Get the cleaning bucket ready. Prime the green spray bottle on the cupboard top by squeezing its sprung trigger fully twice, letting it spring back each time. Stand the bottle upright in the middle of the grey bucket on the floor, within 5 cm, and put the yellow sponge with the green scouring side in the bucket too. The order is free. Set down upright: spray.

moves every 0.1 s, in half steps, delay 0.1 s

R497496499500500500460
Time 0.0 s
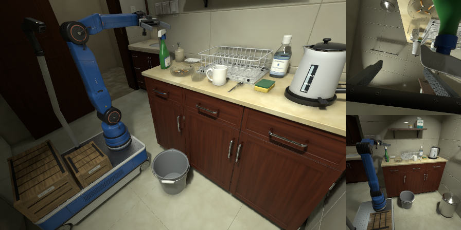C534 R479524544559519422579506561128

R509496489508502499460
R526494471519506500460
R542494453530510503500
R550496444535512504473
R555500443538512501500
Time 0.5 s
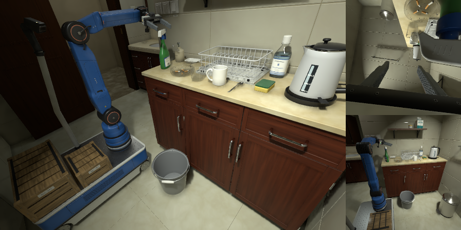C534 R485523537555531423582498557086

R558502440537512499500
R560504439537512499500
R562508438537514499500
R566512437537514499500
R567514435537514499500
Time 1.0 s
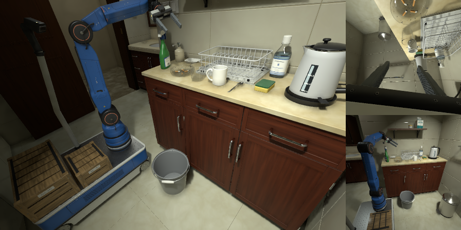C534 R501526522546556431588482543086

R567516435537514497500
R567516435537516497500
R570518436536516495500
R571520433536516495500
R573520433536516495500
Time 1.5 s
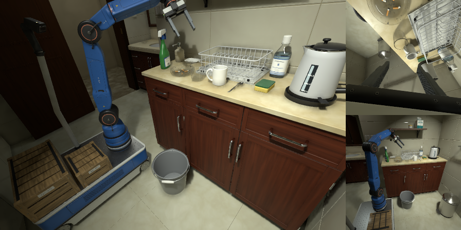C534 R519531505538575447592469523086

R573520433534518495500
R575522432534518494500
R574522430534518494500
R574522430536518493500
R574524430536518493500
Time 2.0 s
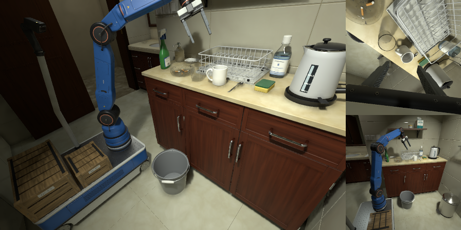C534 R539538488534588466593463497086

R574524430534518494500
R576526430534518494500
R577528432536518493500
R574528430535518491500
R575530432535518491500
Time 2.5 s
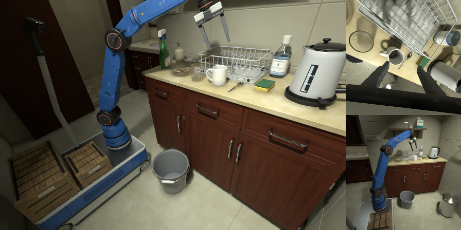C534 R558546471535593489588463471086

R573532433535518491500
R573538433536516493500
R572540435536516493500
R572548437536516493500
R569552440536518493500
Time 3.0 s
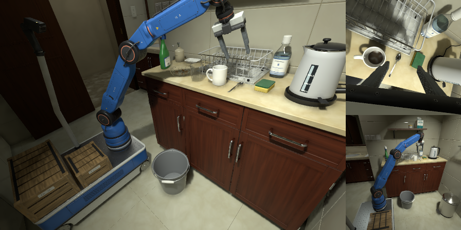C534 R577556454540591512580471447086

R565558442536518495500
R566560443536516495500
R561560447536514493500
R553554456532514494500
R535532470522510495500
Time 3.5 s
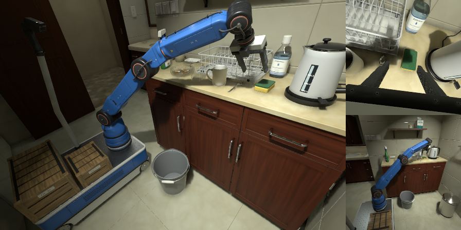C534 R594572440547582532570487430086

R516514484
R501496497503500497500
hold
hold
hold
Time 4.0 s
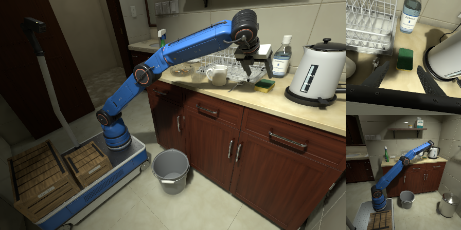C534 R598575437550579536568491427086

R496496499
R496494501
R495490504
hold
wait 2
R511520503499508503500
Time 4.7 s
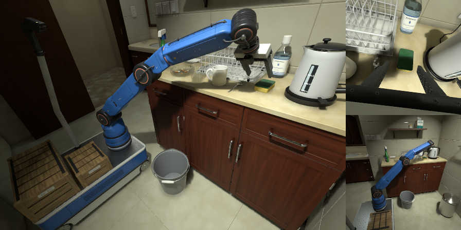C534 R597575438549579536568491427086

R527544506499514504500
R536556514499514504500
R533550511499508503500
R526542515
R521536514500502500500
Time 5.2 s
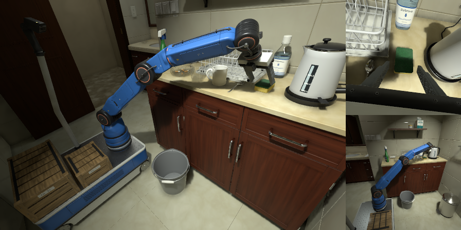C534 R604585439550581532562493422086

R511518509
R503504503
hold
R497496499500500500460
R497494499500500500460
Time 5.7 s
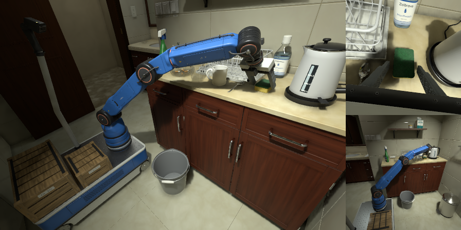C534 R607591442550581532562493422086

R497494499500500500460
R496494501
hold
R496496501499500498490
R497498499500500500490
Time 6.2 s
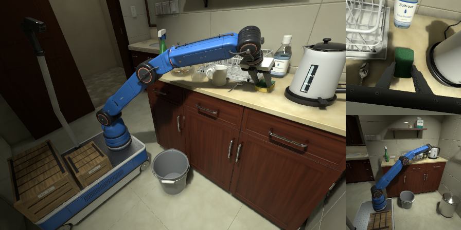C534 R607590442550581532562493422049

R497496499500500500490
R498498501500500500490
R498496501
hold
R497498499500500500490
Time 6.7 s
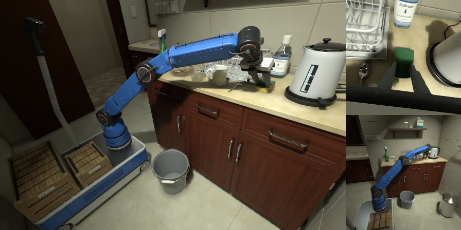C534 R607590441550580532562492422041

R496496501500500500490
R498498501
R498498501
hold
R497498499500500500496
R498498501500500500509
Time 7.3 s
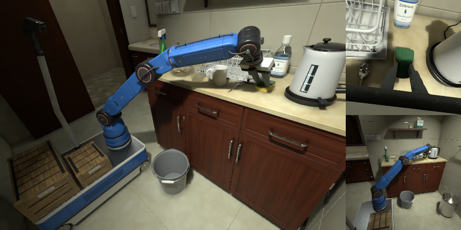C534 R607590442550580532562492422033

hold
hold
hold
R498494501
hold
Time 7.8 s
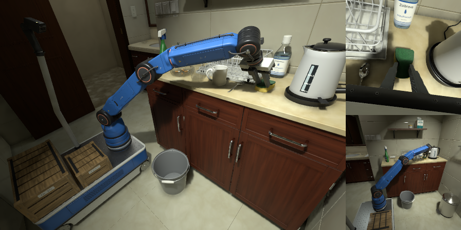C534 R607590442550580532562492422035

hold
hold
hold
R497498499500500500497
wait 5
R483466493
R467434483
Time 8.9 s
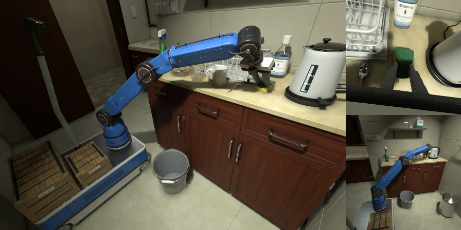C534 R607590441550580532562492422034

R448412475
R437418472497498503500
R421432470495494506500
R419452471494494506500
R442472483
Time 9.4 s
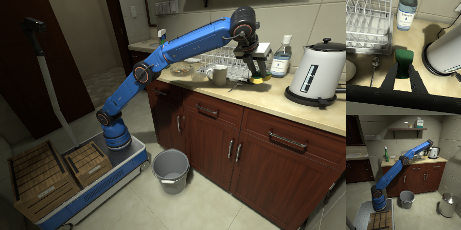C534 R595574435548582531563492423034

R475486495499498503500
hold
hold
hold
R496496501
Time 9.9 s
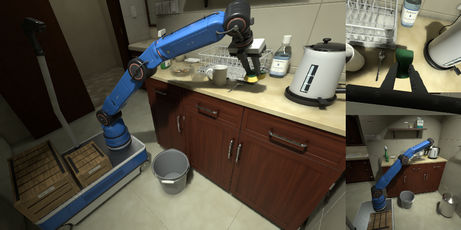C534 R588571433546583531565492424034

R491496499
R461492489497496503500
R426488477494494508500
R396490470490490509500
R386502471489490512500
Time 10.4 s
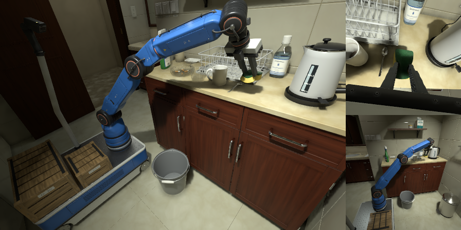C534 R581570431544585530566492426034

R380512473487488512500
R381522475487488512500
R382530479489488512500
R384536484490488514500
R391548493490486514500
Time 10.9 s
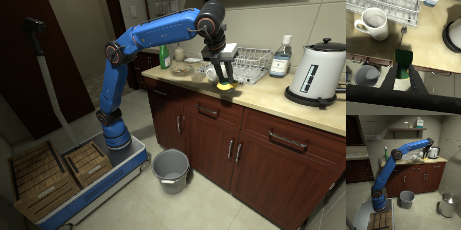C534 R553575424533591526574492433034

R396558497488486514500
R403568504489486512500
R409574512489486512500
R417580516491486511500
R423584520492486513500
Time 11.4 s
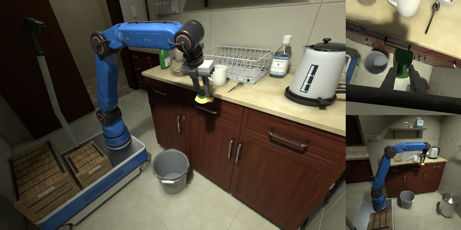C534 R528591424521595521582494443034

R428588523493488513500
R429588527493488511500
R431590528493486511500
R434590529493486511500
R438592530495486512500
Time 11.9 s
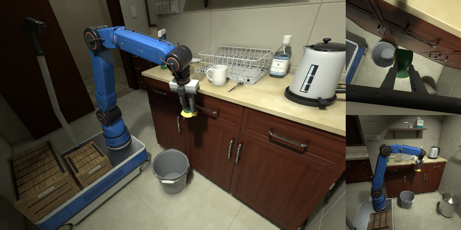C534 R510614430510598517588499453034

R438590530495488510500
R440594529495486510500
R441592531495486510500
R441594531495486510500
R441592531497488509500
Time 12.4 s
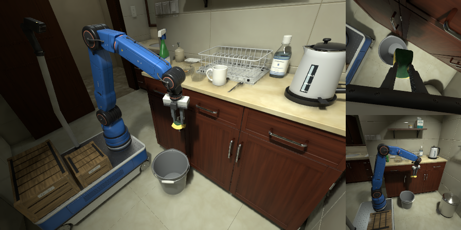C534 R495639438500599513593505464034

R443594531497488509500
R445594530497488509500
R445594532497486509500
R445594532497486509500
R447596531497488509500
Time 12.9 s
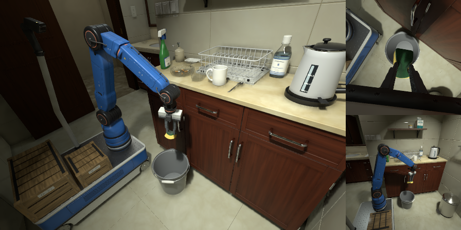C534 R481663446490599510596512475034

R448596529497488509500
R450596528499488509500
R450598528499488509500
R453600525499490509500
R457602524498492507500
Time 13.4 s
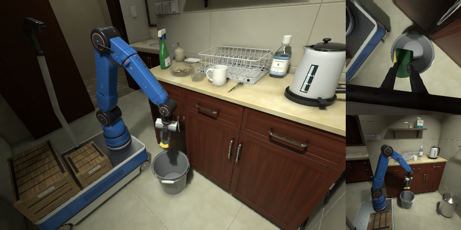C534 R468689453481598506597520485034

R465604522498492507500
R472604517499492504500
R482598510
R491582505
R498548501
